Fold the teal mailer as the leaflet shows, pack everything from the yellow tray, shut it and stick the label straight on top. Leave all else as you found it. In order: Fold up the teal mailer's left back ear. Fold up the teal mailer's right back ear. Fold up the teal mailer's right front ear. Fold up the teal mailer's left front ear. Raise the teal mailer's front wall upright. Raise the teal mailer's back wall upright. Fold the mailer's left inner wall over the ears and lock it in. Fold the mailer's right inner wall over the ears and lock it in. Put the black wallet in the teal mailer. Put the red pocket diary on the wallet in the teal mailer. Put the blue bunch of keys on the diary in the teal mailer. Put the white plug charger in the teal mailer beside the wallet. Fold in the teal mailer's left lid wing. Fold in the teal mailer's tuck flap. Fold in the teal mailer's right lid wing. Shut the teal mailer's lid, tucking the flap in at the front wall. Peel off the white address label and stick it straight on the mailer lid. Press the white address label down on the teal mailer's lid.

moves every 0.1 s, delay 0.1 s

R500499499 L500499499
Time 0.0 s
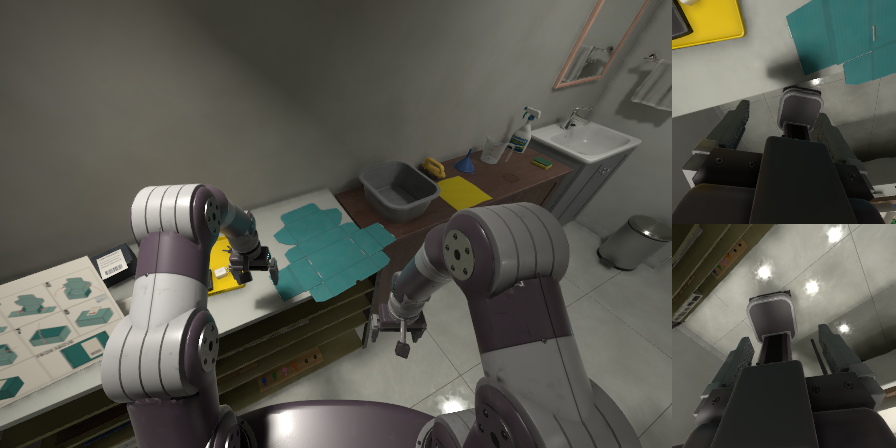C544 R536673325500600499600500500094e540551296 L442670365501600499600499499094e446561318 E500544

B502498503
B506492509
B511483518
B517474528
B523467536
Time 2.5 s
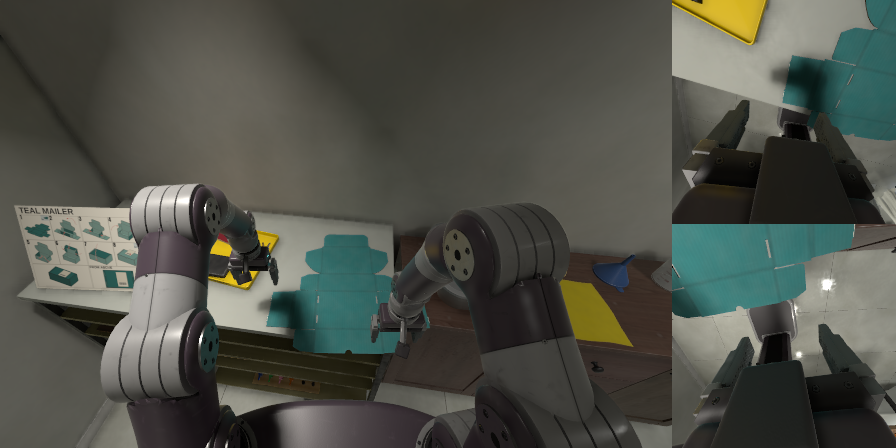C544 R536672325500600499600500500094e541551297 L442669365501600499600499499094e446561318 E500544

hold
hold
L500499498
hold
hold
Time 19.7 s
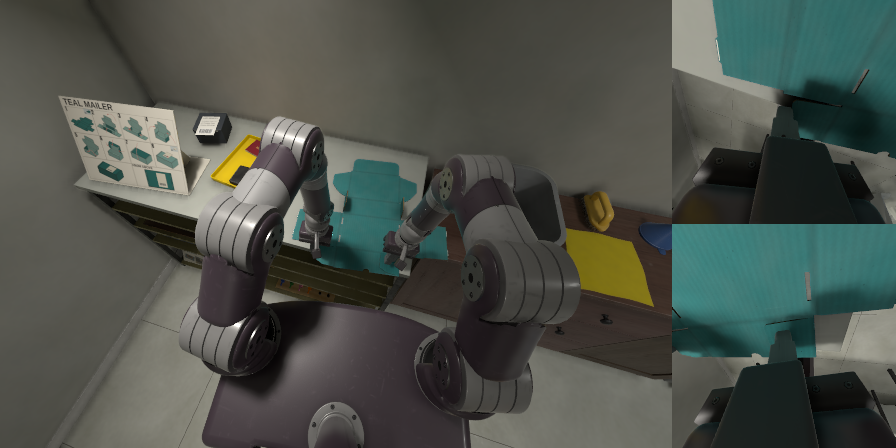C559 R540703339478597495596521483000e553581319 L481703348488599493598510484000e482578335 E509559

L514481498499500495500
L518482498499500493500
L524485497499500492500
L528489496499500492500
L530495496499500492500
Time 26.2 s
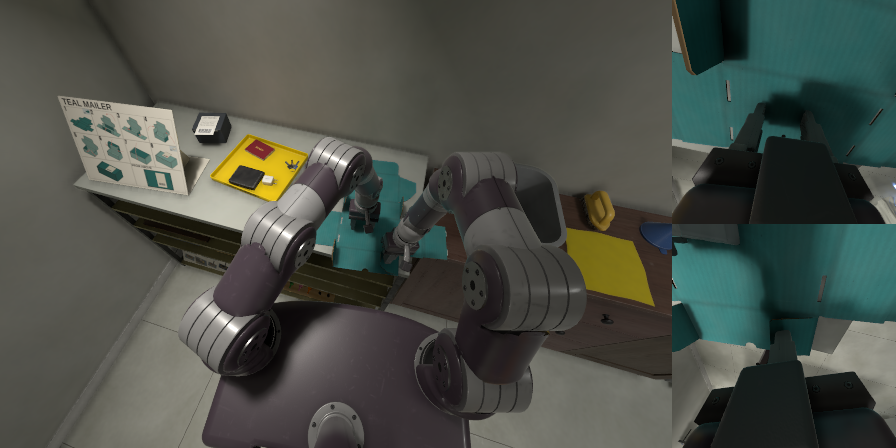C559 R539700338481598495598520507000e550577316 L522705370500600499599500485052e498591337 E509559

R502481491506470496500
R504487485506470496500
R506493482506470496500
R508498480506471496500
R509503479506471496500
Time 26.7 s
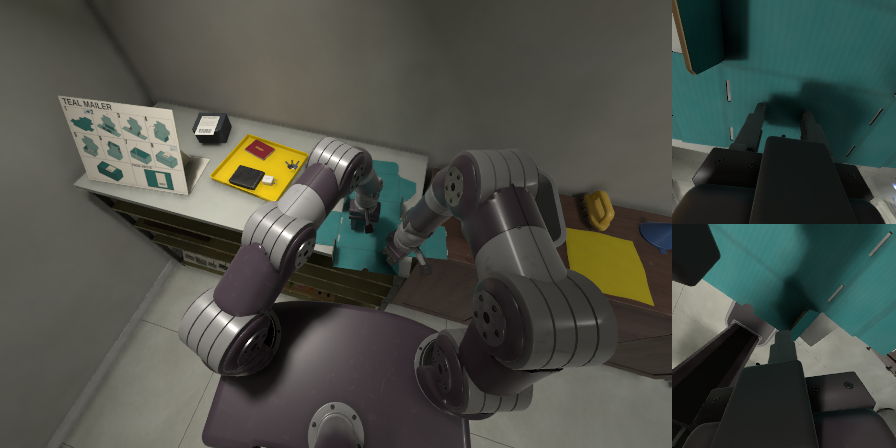C559 R541690332490599501575507565000e548568307 L522705371500600500599500485052e499591337 E509559

R511509481506471496500
R511514485506471496500
R509514495506470496500
R507513501506472496500e502514493 Le501505502
R504504508504483497500
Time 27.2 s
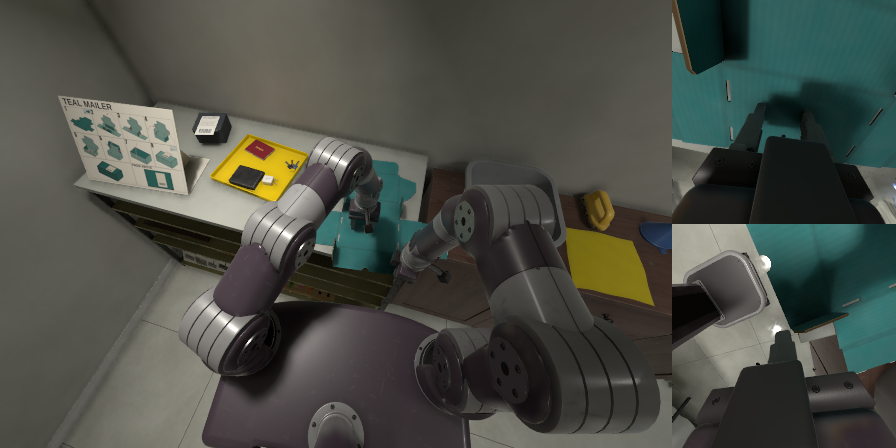C559 R546695324494599509530494595000e550572296 L522705371500600500599500485052e498591337 E509559

R503493513501494498500
R502485518
R503481524
R504483529 L499508499
R504486533
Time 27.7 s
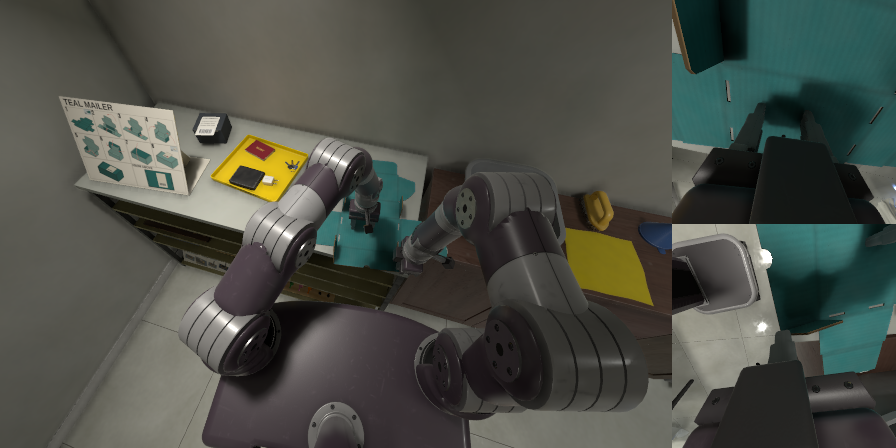C559 R548691330495599510514491599000e551569301 L522705371500600500599500485052e499591338 E509559

R504492536
R505499537
R505507536
R504513531
R503514516
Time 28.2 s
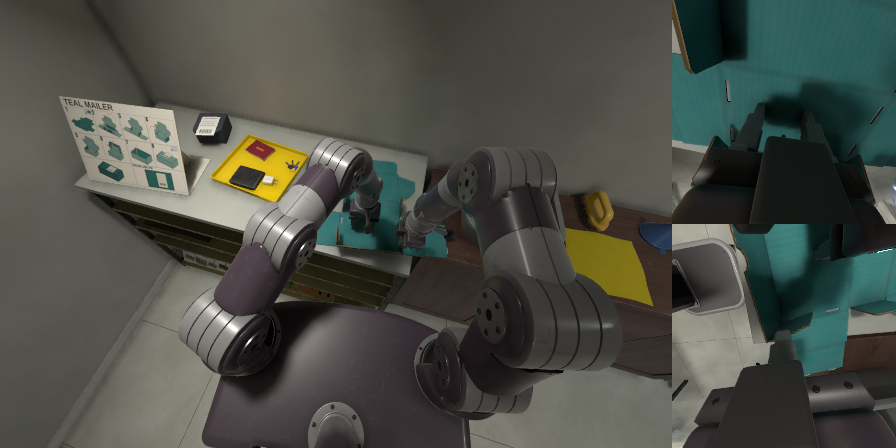C559 R550686348495599511514489598000e552567309 L522705371500600501599500485052e499591338 E509559

R501512504
hold
hold
L498491499
L498474499
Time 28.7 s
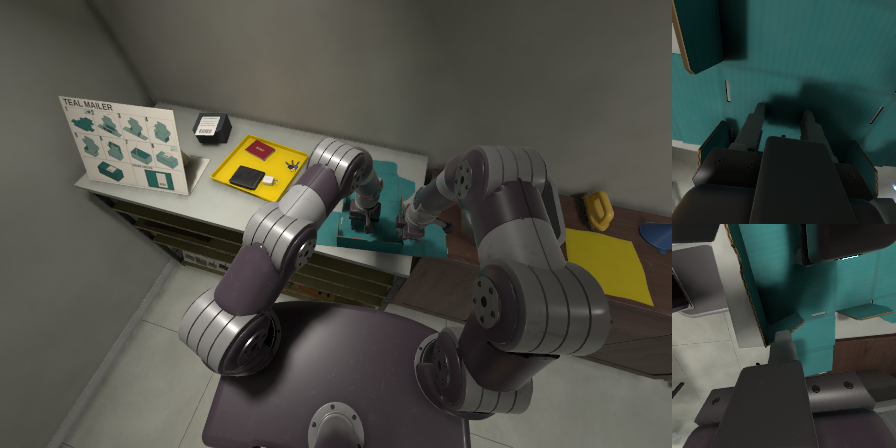C559 R551687353495599512514489598000e553570312 L522705371500600500599500485052e499591337 E509559

L500457500
L499450496500499500500
L498452488
L497460478500499501540
L495477464
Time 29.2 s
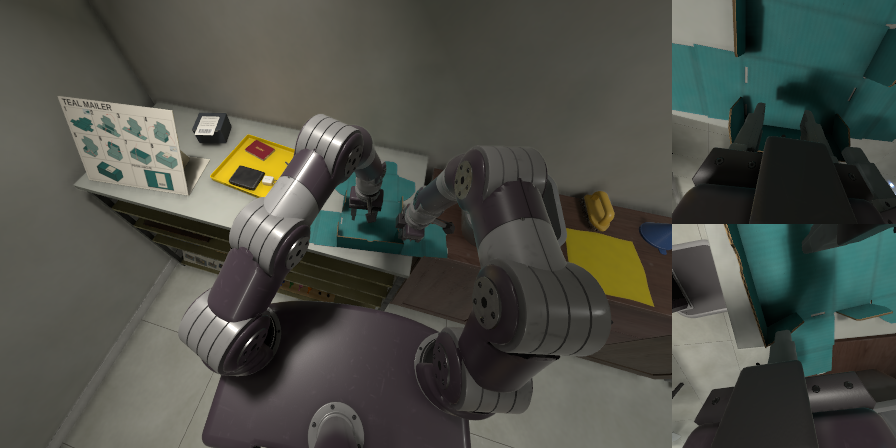C559 R551687352495599513514488598000e552569311 L521685369501600501599499486052e496573331 E509559

L493494455
L494509461499500500500
L496520474
L498524487
R500507495 L500521495
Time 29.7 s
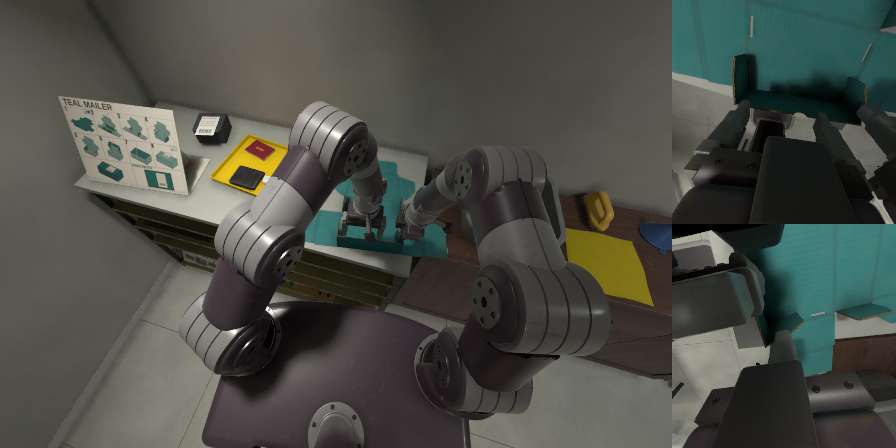C559 R551687353495599513514488598000e553570311 L519683351500600501599500487092e497565324 E509559

R500493500499500500500 L500512499
R501479510499500500540
R505481533501500499540
R507493551502500499540
R508502559502500499540
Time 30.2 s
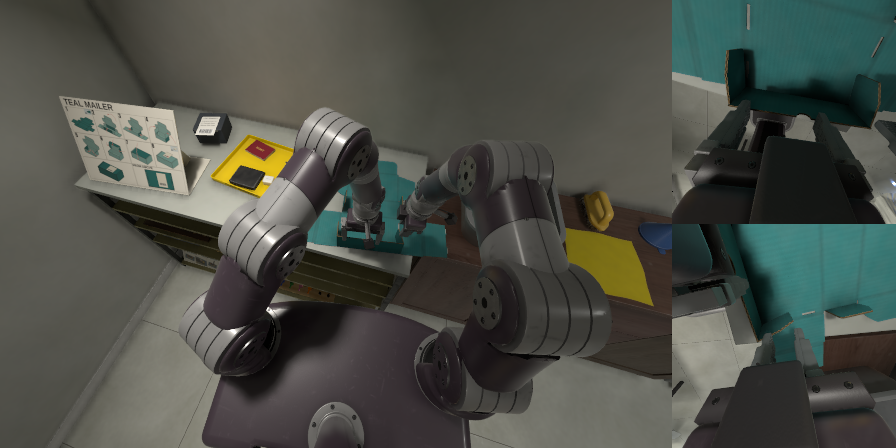C559 R552681359495599513514488598040e553567313 L519687351500600501599500487092e498567325 E509559

R508505559502500498539
R507515552502500498500
R505527542503500498500
R503537525503500499500
R500538507
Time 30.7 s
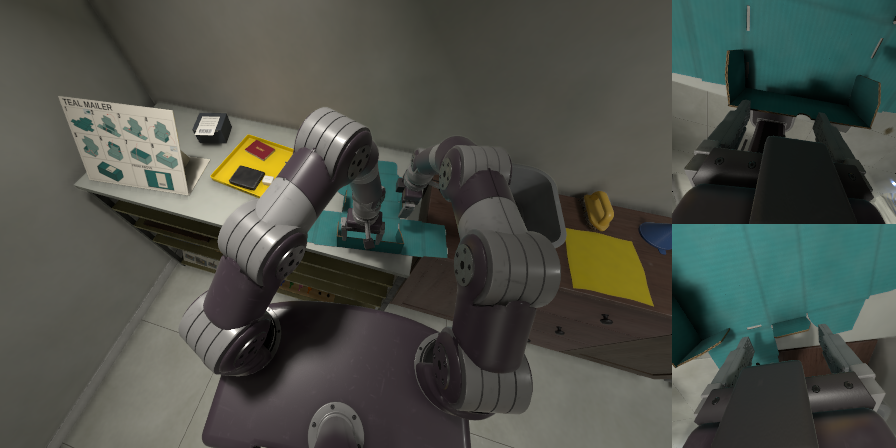C559 R555688386498599515513485598094e554584326 L519687350500600501599500487092e498567324 E509559

R499520492502500500500
R498499484
R497485480500500500500
R497481476496500500500
R496483470491500501500
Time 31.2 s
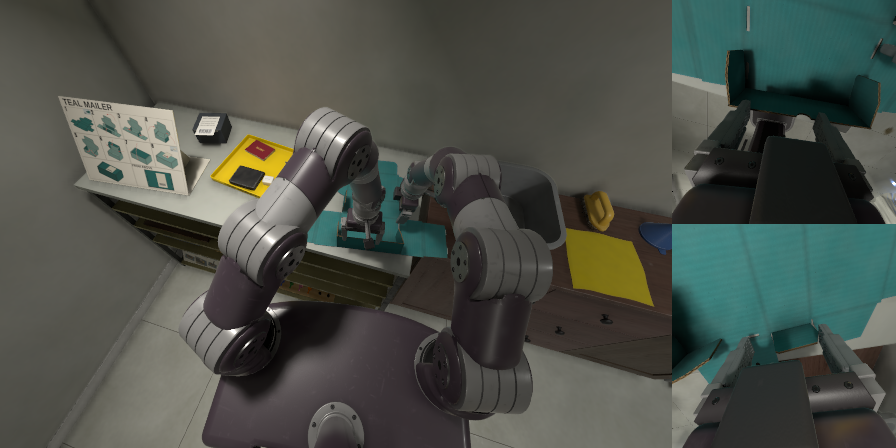C559 R555694384498598518512482598094e554587326 L519687350500600501599500487092e498567324 E509559

R496487466488500501500
R496493463487500502500
R496500462488500502472
R497511467
R497521474493501501500
